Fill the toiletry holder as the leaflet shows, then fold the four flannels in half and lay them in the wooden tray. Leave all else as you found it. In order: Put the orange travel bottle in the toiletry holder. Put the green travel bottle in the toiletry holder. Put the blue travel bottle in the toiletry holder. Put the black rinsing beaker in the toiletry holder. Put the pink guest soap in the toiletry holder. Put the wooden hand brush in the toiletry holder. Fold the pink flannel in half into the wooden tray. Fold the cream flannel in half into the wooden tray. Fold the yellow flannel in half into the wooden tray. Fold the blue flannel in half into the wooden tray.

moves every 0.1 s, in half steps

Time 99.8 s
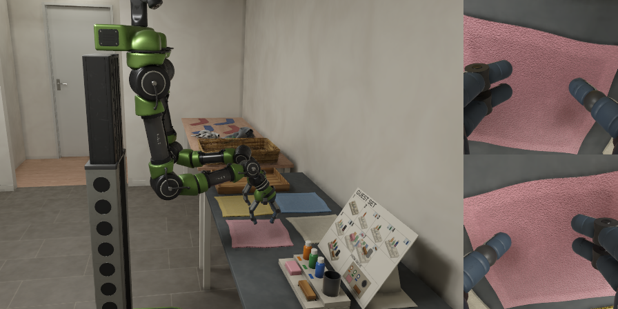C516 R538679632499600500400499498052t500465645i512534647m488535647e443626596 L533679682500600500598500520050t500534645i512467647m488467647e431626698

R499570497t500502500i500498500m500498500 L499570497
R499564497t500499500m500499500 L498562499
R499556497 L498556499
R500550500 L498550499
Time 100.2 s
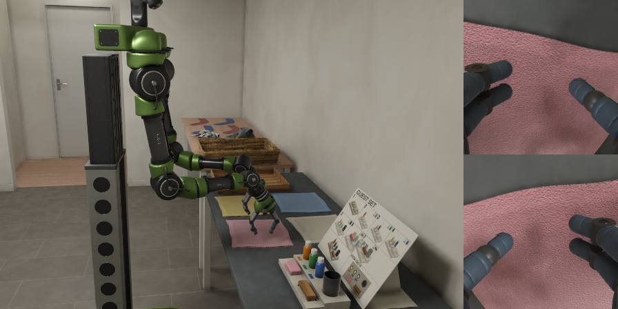C516 R539689632499600500400499498049t500466645i512533647m488533647e443626596 L533688682500600500598500520050t500534645i512467647m488467647e432626697

R499546502 L498548499
R497540501 L500540500
R497532501 L500532500
R498524499 L500522500
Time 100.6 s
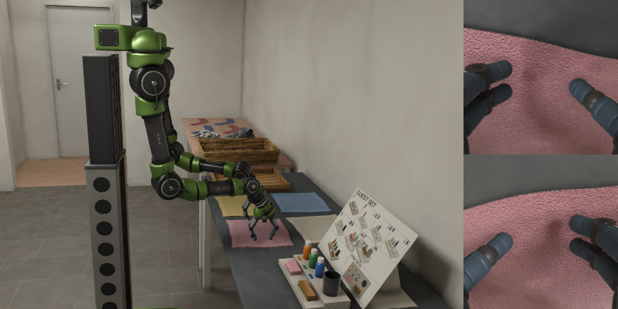C516 R539697632499600500400499498050t500466645i512533647m488533647e444626596 L533696682500600500598500520050t500534645i512467647m488467647e433626697

R500518500 L497518501
R498514499 L497514501
R498512499 L497512501
R498512499 L498512499
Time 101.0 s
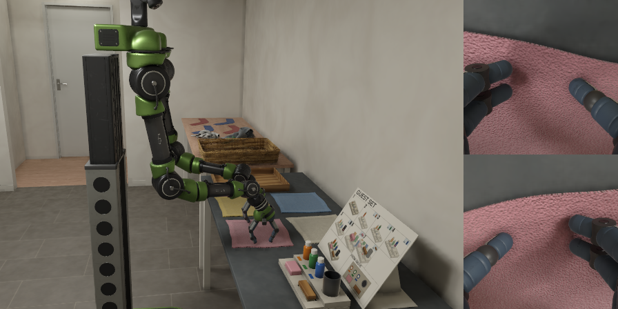C516 R539699632500600500400500498050t500466645i512533647m488533647e444626597 L533699682500600500598500520050t500534645i512467647m488467647e433626697

R498510499 L498510499
R497506501 L498508499
hold
R497502501
hold
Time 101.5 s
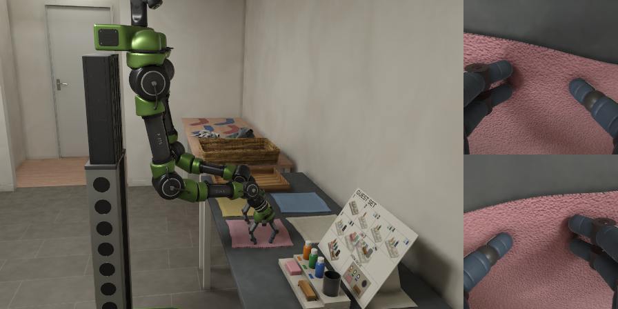C516 R539700632500600500400500498050t500466645i512533647m488533647e444626597 L533700682500600500598500520050t500534645i512467646m488467646e434625697

hold
R497504501 L497502501
L497504501
Ri500501500
R498504499
hold
Rt500500501
R497504501
Lt500499501
Rt500505500i500495500m500495500 Lt500495500i500505500m500505500
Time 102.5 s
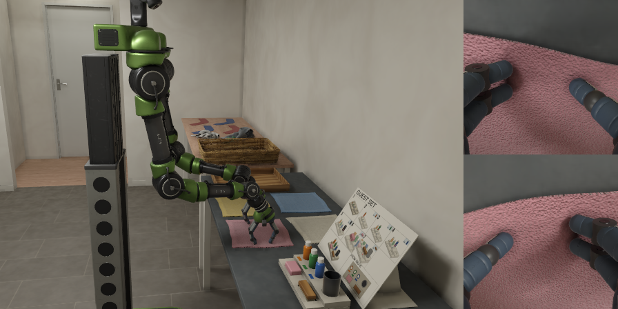C516 R539700632500600500400500498050t500466646i512533646m488533646e445626597 L533700682500600500598500520050t500534645i512467646m488467646e434625697

Rt500506499
Lt500495500
Rt500506500i500495500m500495500 L500502500t500495500i500505500m500505500
Rt500505500i500495500m500495500 Lt500495500i500505500
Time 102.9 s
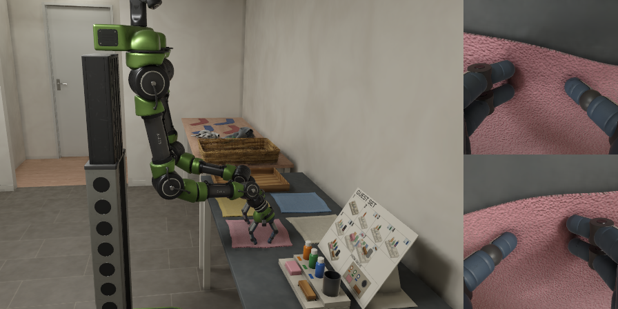C516 R539700632500600500400500498044t500470645i512531647m488532647e445626597 L533700682500600500598500520044t500530646i512469647m488469647e434625697

Rt500505500i500495500m500499500 Lt500495500i500505500m500505500
Rt500506500i500494500 Lt500495500i500505500
Lt500495500i500506500m500505500
Rt500506500i500498500m500499500 Lt500494500m500506500
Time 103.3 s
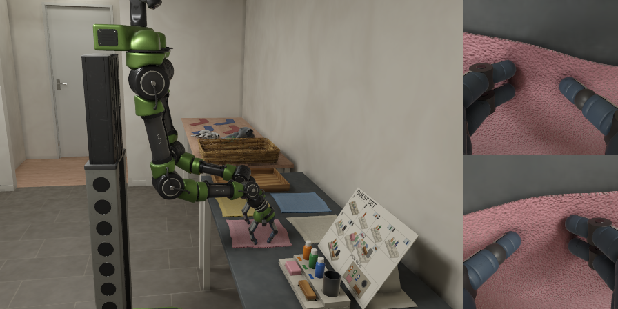C516 R539700632500600500400500498041t500473646i512530647m488532647e445626597 L533700682500600500598500520038t500525646i512470647m488470647e434625697

Rt500505499i500496499m500497500 Lt500494500i500502500
Rt500513495i500489497m500490498 Lt500494499i500501499m500506499
Rt500520492i500482495m500483496 Lt500494499m500502499
Rt500520492i500481495m500482496 Lt500494499
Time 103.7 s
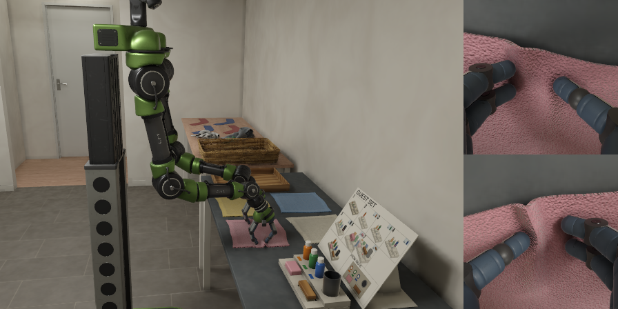C516 R538701632499600500400499498022t500486642i512523645m488526646e445626597 L533700682499600500598501520032t500519645i512470647m488470647e434625697

Rt500514495i500485496m500485496 Lt500495500i500501500m500501500
Rt500509497i500489497m500489497 Lt500495500i500501500m500501500
R498500499t500507498i500491498m500492498 Lt500495500i500501500m500501500
Rt500507498m500494499 Lt500494500
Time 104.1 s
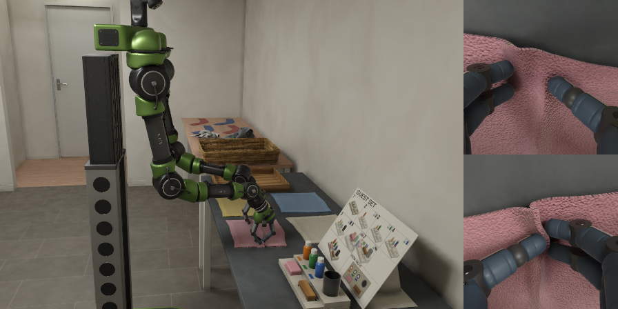C516 R539701632500600500400500498000t500496639i512512643m488513642e445626597 L533700682500600500598500520030t500515646i512468647m488469647e434625697

Ri500491497m500494499 Lt500494500i500501500m500501500
Rt500508497i500490497m500493499 Lt500494500
Rt500509496 Lt500495498i500504499m500504499
Ri500489497m500493498 Lt500487494i500511498m500511498
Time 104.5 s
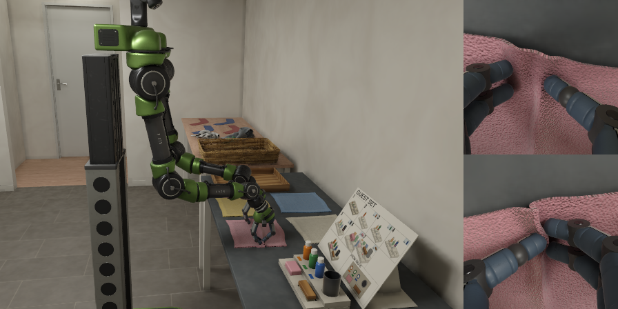C516 R539701632500600500400500498000t500496640i512511644m488511644e445626597 L533700682500600500598500520026t500511646i512468647m488468647e434625697

Rt500510496i500489496m500493497 Lt500481489i500517496m500517496
Rm500492497 Lt500481490i500517496m500517496
Rt500511495 Li500514496m500514496
Ri500488496 Lt500491496i500512497
Rm500491497
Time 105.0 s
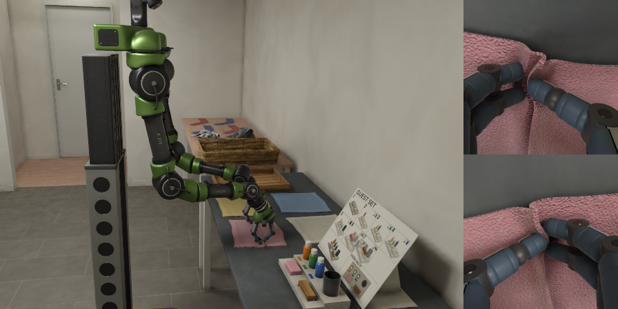C516 R539701632500600500400500498000t500496641i512511645m488511644e445626597 L533701682500600500598500520001t500497640i512478645m488480645e434625697

Rt500511495i500488495 Lt500491495i500512497m500511497
Lt500490495
Ri500487495
Rt500512494 Li500513497
Lm500512497
Rm500490496 Li500513496
L499500502t500489494i500514496
R498496499 L499494502m500512496
R498486499 L499486502m500513496
R498476499 L497478501
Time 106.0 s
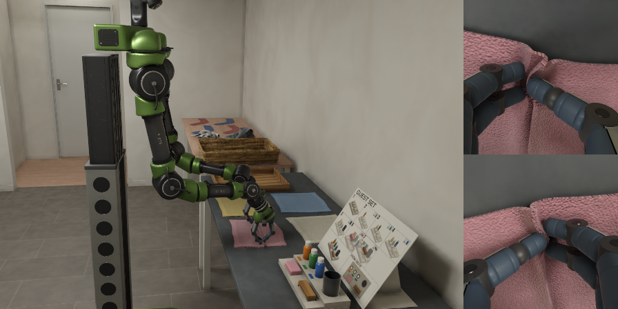C516 R539700632500600500400500498000t500496641i512511645m488511644e444626597 L533700682500600500598500520000t500497641i512479646m488480645e434626697

R497468501 L497470501
R497464501 L497464501t500488494
R497464501 L497462501i500513495
R500464500 L500462500t500488493i500514495m500514495
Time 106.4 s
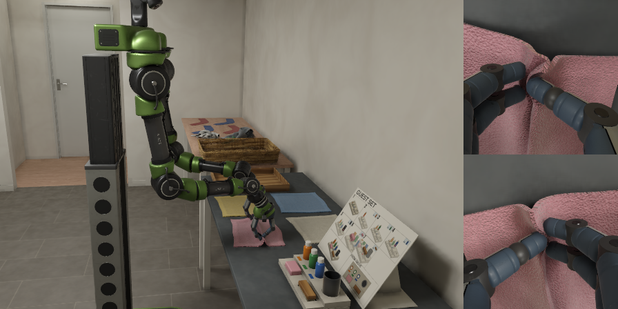C516 R538695632500600500400500498000t500497641i512510645m488511644e443626596 L533694682500600500598500520000t500496641i512479646m488480646e432626697

R500462500 L500464500t500488493
R500460500 L500460500
R498454499t500512494 L498454499
R498444499 L497444501
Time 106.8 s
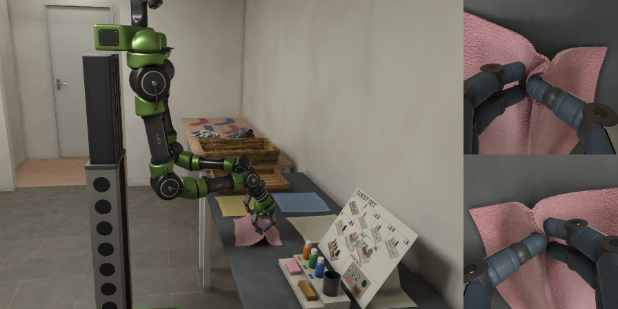C516 R539688632500600500400500498000t500497641i512511645m488511644e443626596 L533688682500600500598500520000t500496641i512479646m488480646e432626697

R498436499 L497436501
R498430499i500487494 L497430501
R498428499 L497428501
R498426499 L498426499
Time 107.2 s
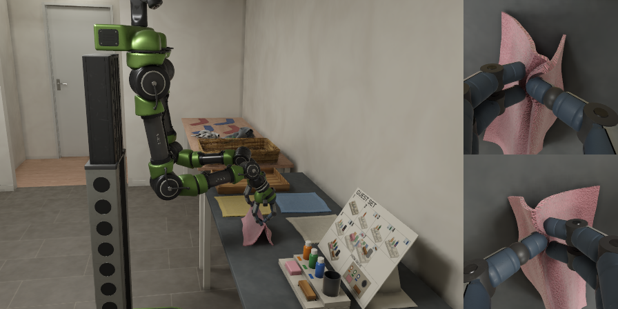C516 R539677632500600500400500498000t500497641i512511645m488511644e442626596 L533677682500600500598500520000t500496641i512479646m488480646e431626697

R500426500 L498426499
R500426500 L498426499
R499426502 L499426502
R497430501 L499430502
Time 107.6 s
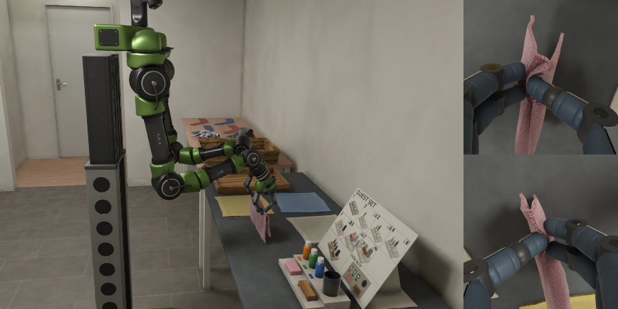C516 R539665632500600500400500498000t500497641i512511645m488511644e444626597 L533665682500600500598500520000t500496641i512479646m488480646e433626697

R497436501 L499438502
R498452499 L497452501
R498466499 L497464501
R498480499
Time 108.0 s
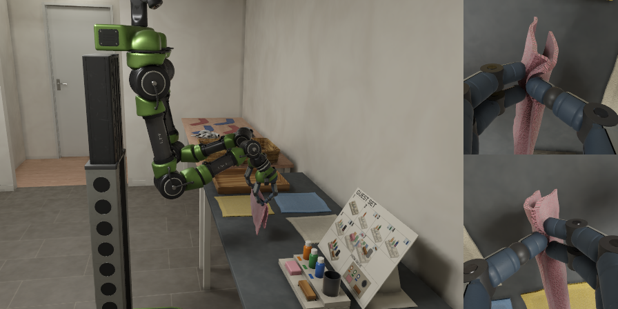C516 R539656632500600500400500498000t500497641i512511645m488511644e446625598 L533656682500600500598500520000t500496641i512479646m488480646e435625697

L498490499
hold
hold
hold
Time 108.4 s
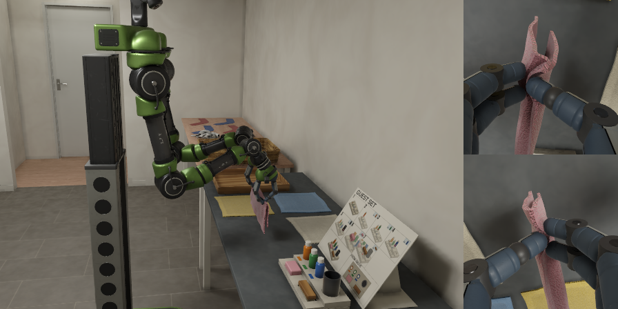C516 R539655632500600500400500498000t500497641i512511645m488511644e446625598 L533655682500600500598500520000t500496641i512479646m488480646e435625697

hold
hold
hold
hold
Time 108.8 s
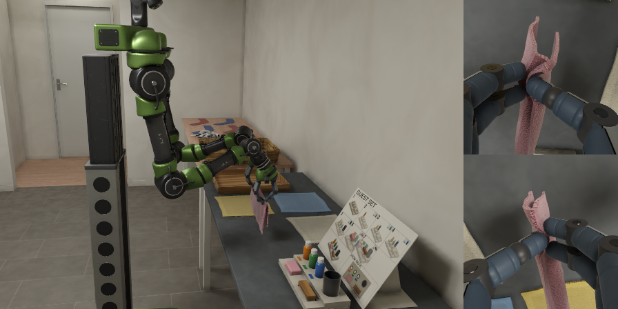C516 R539655632500600500400500498000t500497641i512511645m488511644e446625598 L533655682500600500598500520000t500496641i512479646m488480646e436625697

hold
hold
hold
hold
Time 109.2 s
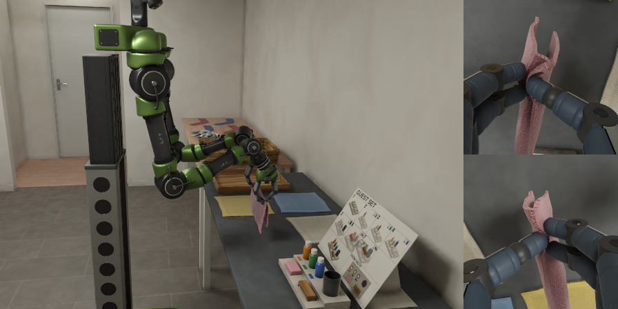C516 R539655632500600500400500498000t500497641i512511645m488511644e446625598 L533655682500600500598500520000t500496641i512479646m488480646e436625697

hold
B500504500
B500511501
B500520501
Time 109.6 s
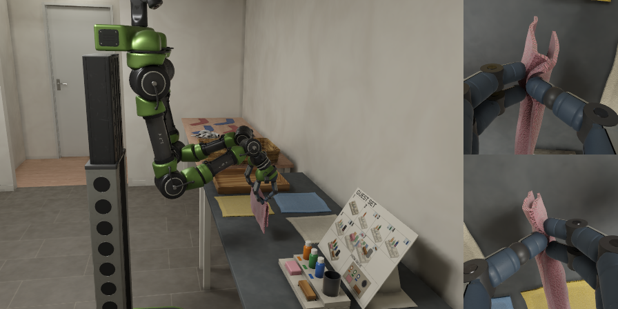C516 R539655633500600500400500498000t500497641i512511645m488511644e446625600 L533655683500600500598500520000t500496641i512479646m488480646e435625698

B500527502
B500534502
B501541503
B501547503
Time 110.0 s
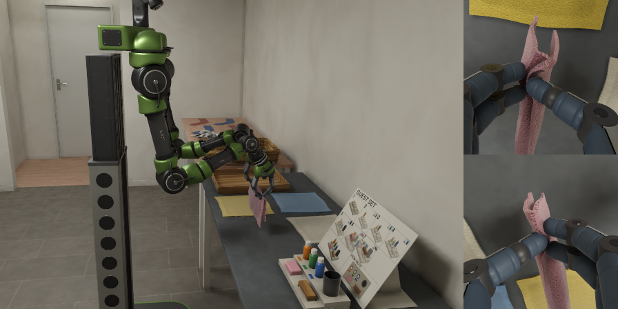C516 R537655648500600500400500497000t500497641i512511645m488511644e445625613 L531655697500600500598500521000t500496641i512479646m488480646e433625712

B501552503
B500557504
B500562504
B500566505
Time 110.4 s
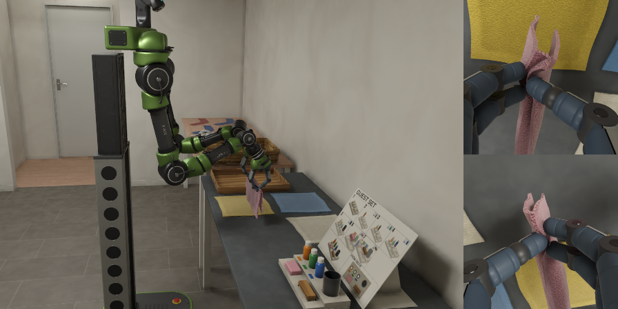C516 R535655668499600500400500496000t500497641i512511645m488511644e443625636 L529655718500600500598500522000t500496641i512479646m488480646e430625735

B501569504
B501571505
B501572505
B500573505
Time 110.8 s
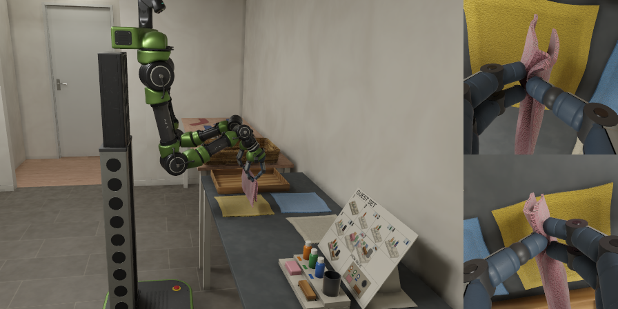C516 R531655703500600500400500495000t500497641i512511645m488511644e440625666 L524655752500600500597500523000t500496641i512479646m488480646e426625764

B500574505
B500573505
B501572505
B501569504
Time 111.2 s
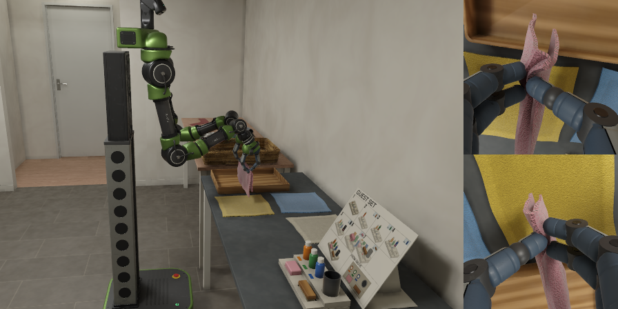C516 R527655735500600500400500493000t500497641i512511645m488511644e436625696 L519655784500600500597500525000t500496641i512479646m488480646e421625794

Rt500512494 B501566504
B500562504
B500558504
B501553503
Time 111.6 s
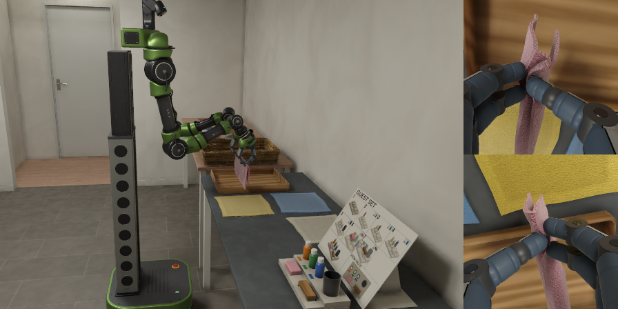C516 R524655759500600500400500492000t500497642i512511645m488511644e433625722 L515655808500600500597500526000t500496641i512479646m488480646e417625820

B501547503
B500541503
B500535503
B501528502
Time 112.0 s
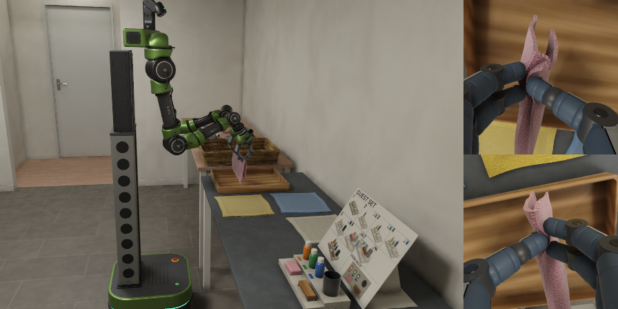C516 R521655781500600500400500491000t500497642i512511645m488511644e431625740 L512655830500600500596500527000t500496641i512479646m488480646e413625838

B501520501
B500512501
hold
hold
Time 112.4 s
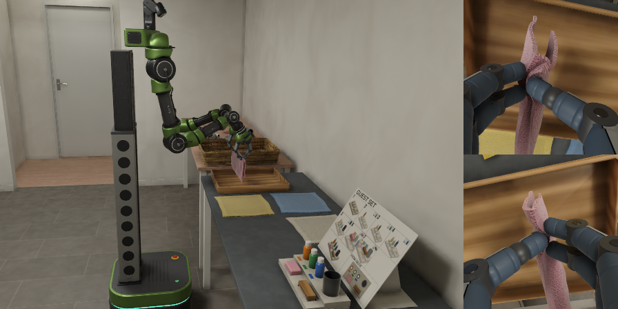C516 R520655787500600500400500491000t500497642i512511645m488511644e430625746 L511655836500600500596500527000t500496641i512479646m488480646e412625844

hold
B500500500
hold
hold
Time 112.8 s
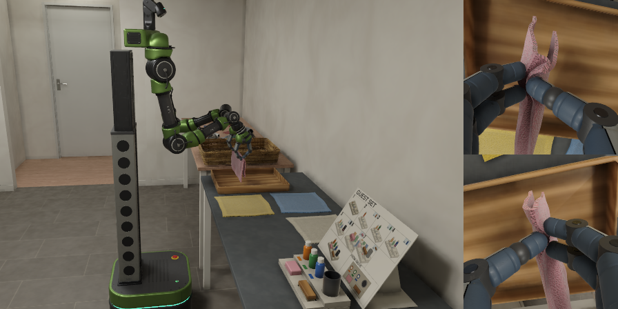C516 R520655786500600500400500491000t500497642i512511645m488511644e430625746 L511655835500600500596500527000t500496641i512479646m488480646e412625844

hold
hold
hold
R504500500 L504498500
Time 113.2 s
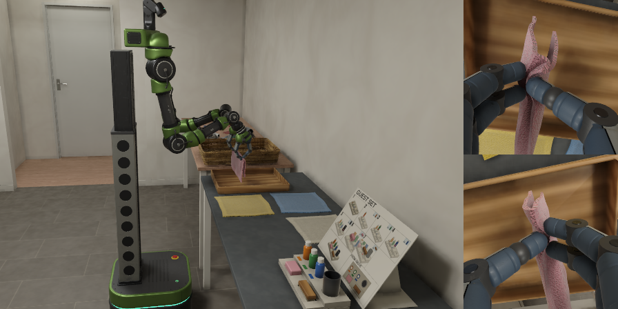C516 R520655787500600500400500491000t500497642i512511645m488511644e430625746 L511655836500600500596500527000t500496641i512479646m488480646e412625844

R515500502 L514500504
R529500506501500498500 L528500508499500497500
R541502509500500496500 L542502512500500496500
R554502515 L555502513
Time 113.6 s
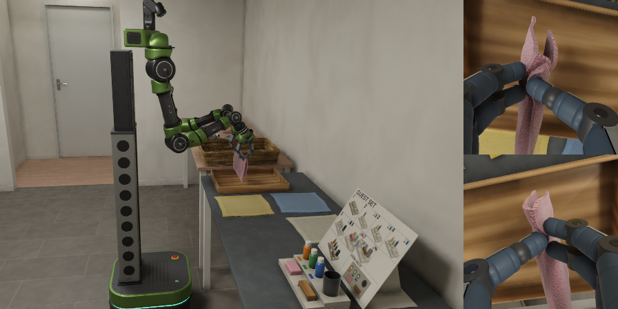C516 R524655787500600500400500491000t500497642i512511645m488511644e433625747 L515655836501600500596499527000t500496641i512479646m488480646e415625843

R565504516501500494500 L565502516501500494500
R571504518 L571502518
R574504517501500494500 L573504519501500494500
R574502517501500494500 L576502518501500494500
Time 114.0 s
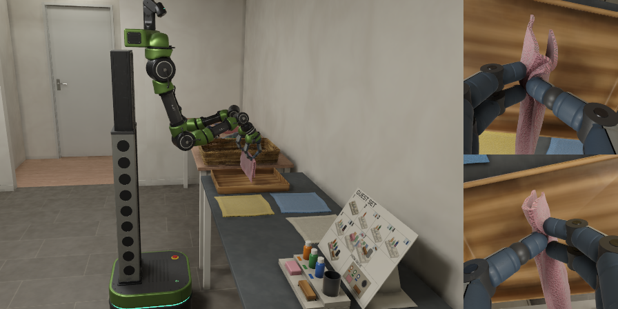C516 R534656790502600501400502491000t500497642i512511645m488511644e441622751 L525656839503600500596497527000t500496641i512479646m488480646e424622843

R574502517501500494500 L575502520501500494500
R574502517501500494500 L575502520501500494500
R574502517501500494500 L573502519501500494500
R574504517501502494500 L573502519501500494500
